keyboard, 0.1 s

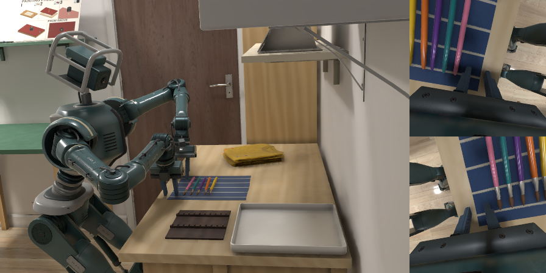R -157 576 1558, 6 96 26, 98 -1 -17, 29. L -124 576 1734, -5 96 -26, -98 0 17, 29. Base. Camera 591, -1 24 97, 100 6 0

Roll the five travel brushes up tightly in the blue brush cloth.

R> x11 L> x12
